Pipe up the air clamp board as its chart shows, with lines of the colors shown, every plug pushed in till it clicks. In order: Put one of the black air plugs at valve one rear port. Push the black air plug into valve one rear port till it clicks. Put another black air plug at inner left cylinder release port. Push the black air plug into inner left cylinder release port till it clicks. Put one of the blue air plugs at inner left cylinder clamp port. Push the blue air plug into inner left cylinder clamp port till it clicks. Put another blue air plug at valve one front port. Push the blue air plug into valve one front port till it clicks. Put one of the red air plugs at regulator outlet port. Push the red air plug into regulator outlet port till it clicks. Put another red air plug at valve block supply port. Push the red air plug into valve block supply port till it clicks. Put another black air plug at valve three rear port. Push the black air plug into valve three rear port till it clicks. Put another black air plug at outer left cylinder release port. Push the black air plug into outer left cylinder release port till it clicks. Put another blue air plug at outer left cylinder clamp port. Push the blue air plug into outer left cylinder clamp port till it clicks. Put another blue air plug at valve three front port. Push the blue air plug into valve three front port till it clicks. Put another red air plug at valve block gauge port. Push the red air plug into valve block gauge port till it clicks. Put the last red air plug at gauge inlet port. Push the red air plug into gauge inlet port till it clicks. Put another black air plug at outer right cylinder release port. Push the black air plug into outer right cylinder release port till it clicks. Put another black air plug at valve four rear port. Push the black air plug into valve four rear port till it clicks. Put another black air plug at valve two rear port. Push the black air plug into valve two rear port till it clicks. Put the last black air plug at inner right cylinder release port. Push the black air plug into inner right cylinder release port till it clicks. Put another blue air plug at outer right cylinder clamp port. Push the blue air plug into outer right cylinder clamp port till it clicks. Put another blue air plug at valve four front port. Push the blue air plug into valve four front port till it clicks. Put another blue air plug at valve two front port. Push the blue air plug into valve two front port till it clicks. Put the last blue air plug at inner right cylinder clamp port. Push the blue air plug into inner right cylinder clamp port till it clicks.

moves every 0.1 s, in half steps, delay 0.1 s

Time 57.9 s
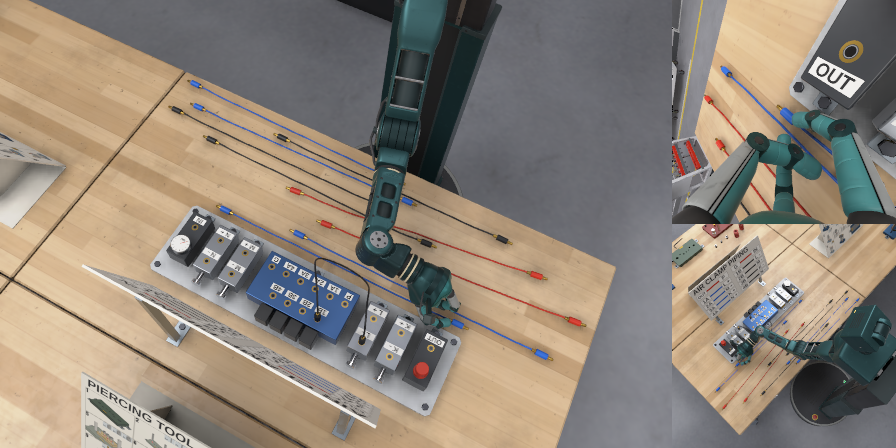C564 R572800343556577471431563536030t500530606i517510652m483510652e541759430

R512516493501498502500
R506508500
R505502504
R504504507i501501501
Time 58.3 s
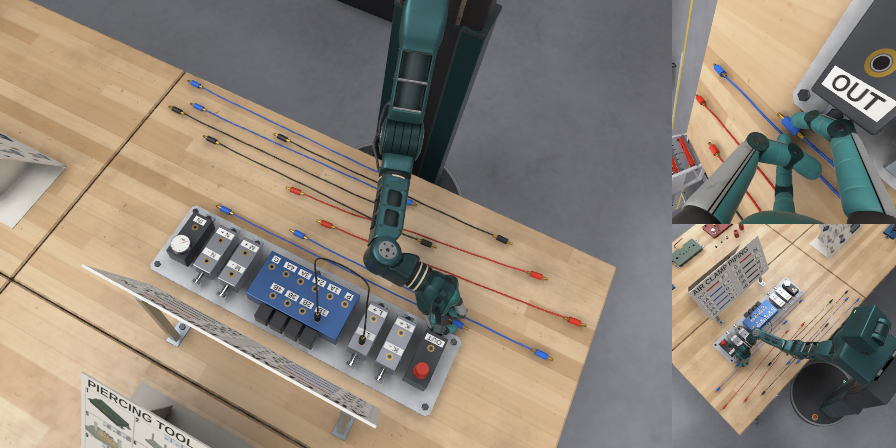C564 R575803342555579472430561536029t500530606i517510652m483510652e542758429

R502504507
R501506504
R500508500
Ri499500499
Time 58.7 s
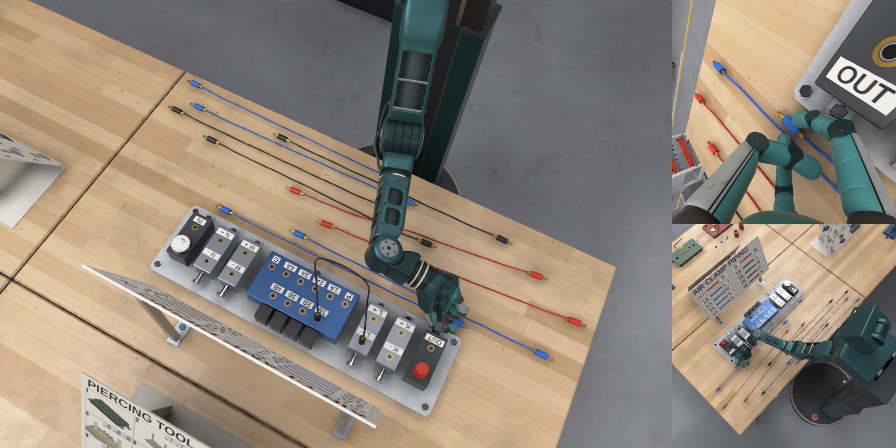C564 R575803343555579472430562535030t500530606i517510653m483510652e542759429

R500508500
R501508498
Ri502501501
Ri503502502
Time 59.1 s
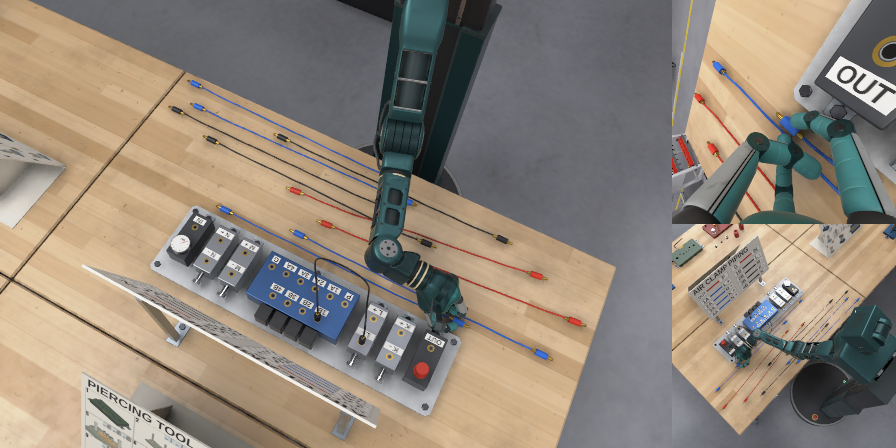C564 R575803343555579472430562535028t500530606i515509651m483510652e542759429

Ri505503503
Ri506503503
Ri504502502m508496500
Ri493496500m512493496
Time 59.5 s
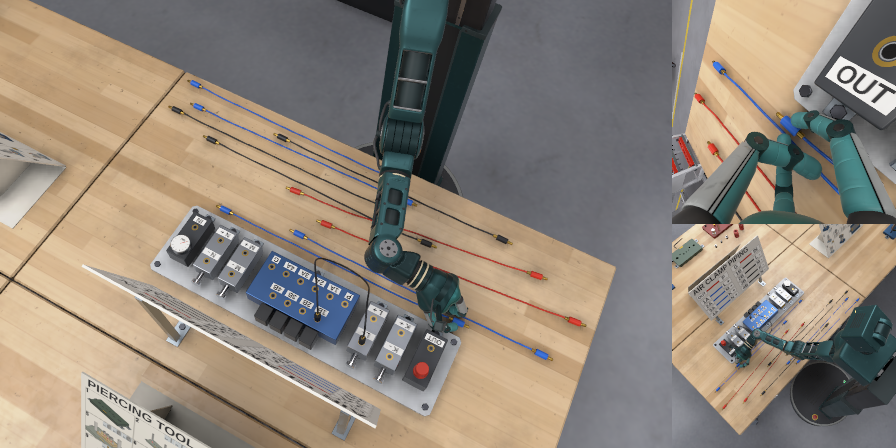C564 R575803343555579472430562535029t500530606i517510653m483510652e542759429

Ri487492494m513493495
Ri488493494m513492493
Rm514492492
Ri491495496m515492491
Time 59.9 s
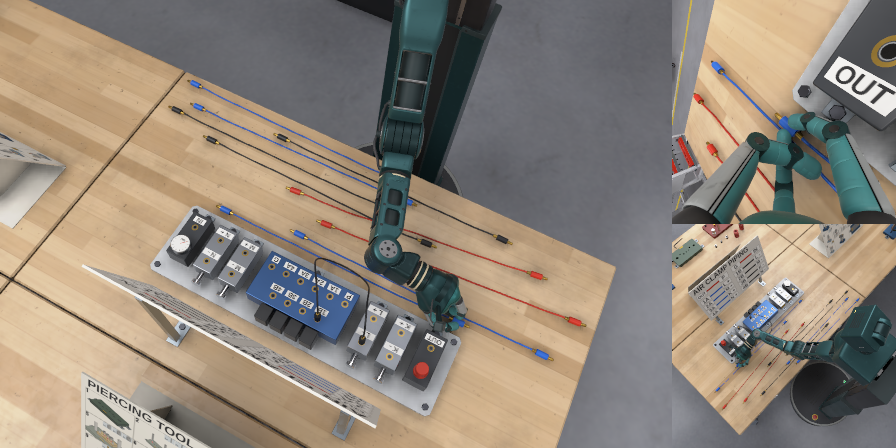C564 R575804343555579472430562536020t500530606i512507652m490506651e542759429

hold
Rt500499498
hold
Rt500499498
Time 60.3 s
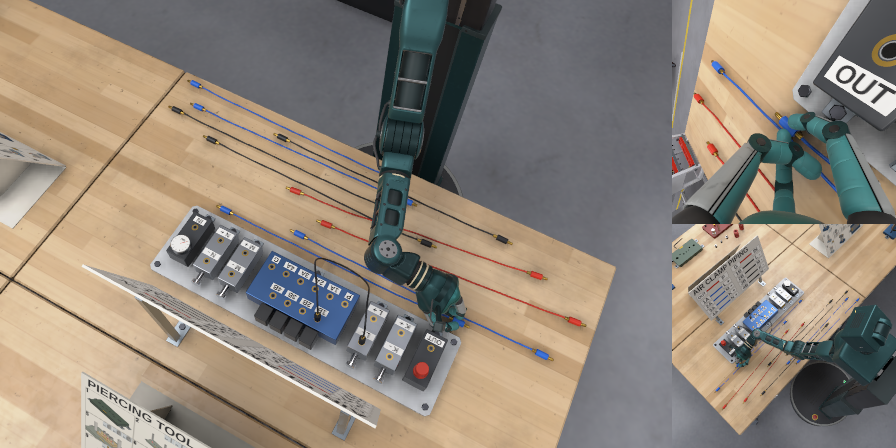C564 R575804343555579472430562536020t500529605i513507652m491505651e542759429

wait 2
R500500500
R500498500
R501498498
hold
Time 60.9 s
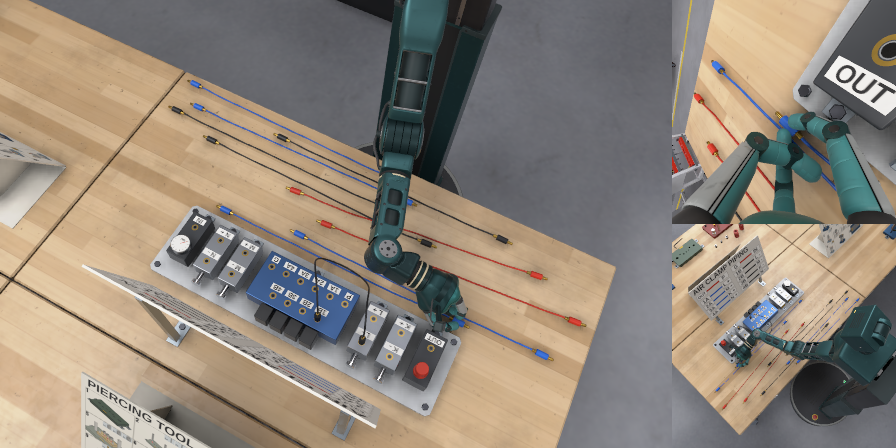C564 R575803343555579472430561536019t500529604i513507652m491505651e542759429

hold
R500498500
Rt500500499i491495497m510494494
Ri485491491m514492491
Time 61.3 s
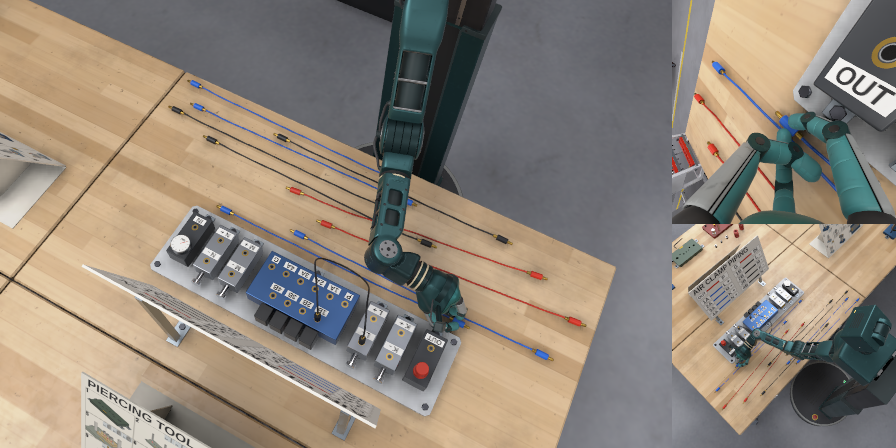C564 R575803342555579472430562536019t500529604i513507653m491505651e542759429

Ri485491491
Rt500500501i486492492
Ri488493493m515491490
Rt500501502
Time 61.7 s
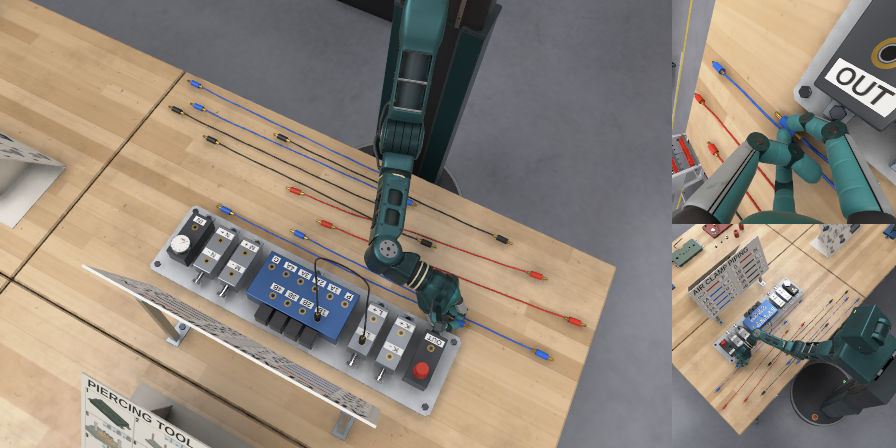C564 R575803342555579472430562536018t500529604i511506652m491505651e542759429

Rt500501502i488494494
hold
hold
hold
Rt500499498i505503500m498501498
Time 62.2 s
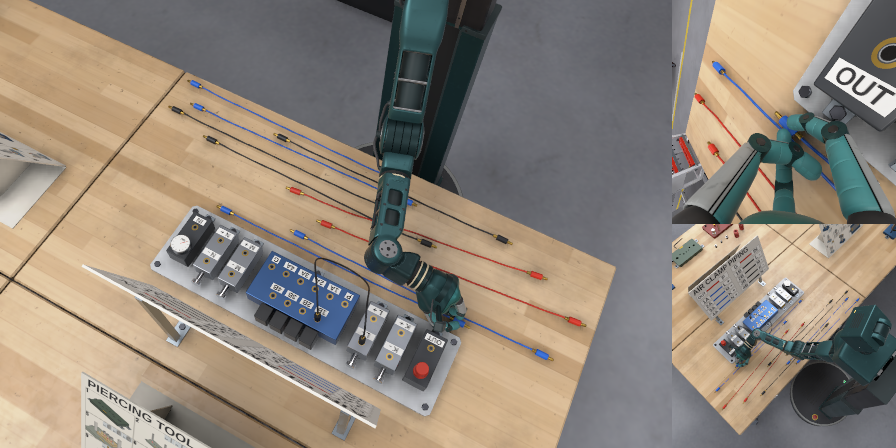C564 R575803342555579472430562536019t500530606i511507652m491505651e542759429

Ri507504499m492504499
Ri507504499
Ri506504500m491505500
Rt500500501i505503501m496503501
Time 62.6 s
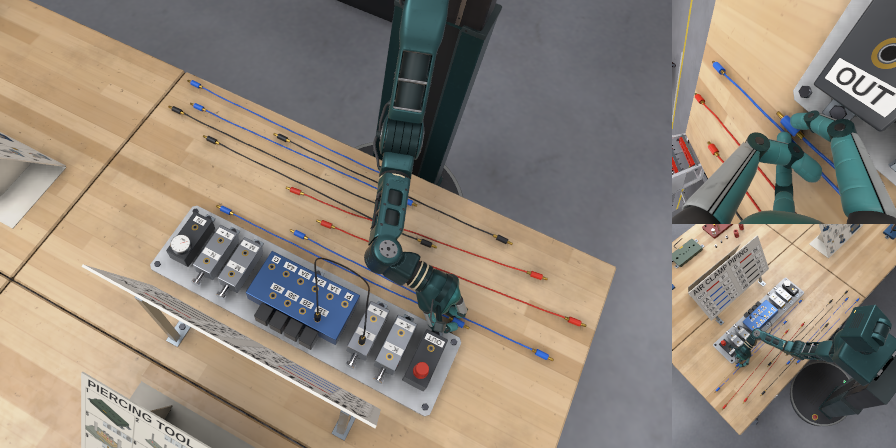C564 R575803342555579472430562536028t500529604i517510651m484509650e542759429

Rt500501502i502501503m499501501
Ri499499503
R500502500t500501502i495497502
Rt500500501i494497501
